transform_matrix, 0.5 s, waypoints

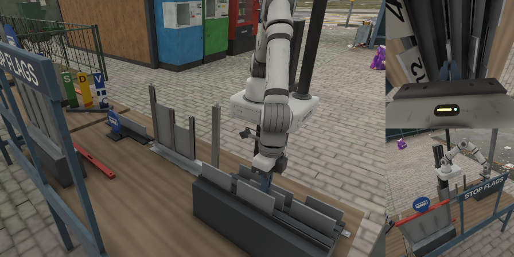R 561 297 912, 1 1 -100, -100 1 -1, 5. Base. Camera 1111 521 1415, -64 -60 -48, -67 74 -3
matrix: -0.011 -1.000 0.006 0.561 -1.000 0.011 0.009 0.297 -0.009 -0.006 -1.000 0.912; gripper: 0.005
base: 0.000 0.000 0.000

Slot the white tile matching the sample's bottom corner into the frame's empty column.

matrix: -0.010 -1.000 0.008 0.561 -1.000 0.010 0.009 0.297 -0.009 -0.008 -1.000 0.940; gripper: 0.000
